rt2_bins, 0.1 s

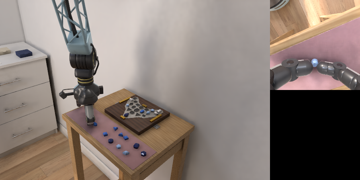R 641 195 890, 0 0 -100, 56 83 0, 6, tips 0 -16 158, 30 121 161, 0 13 160, -30 118 162. Camera 155 -405 1449, 70 53 -48, 61 -79 3

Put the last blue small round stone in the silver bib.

0 128 128 128 128 128 128 250 128 128 128 128 128 128 128 128 128 128 128 128
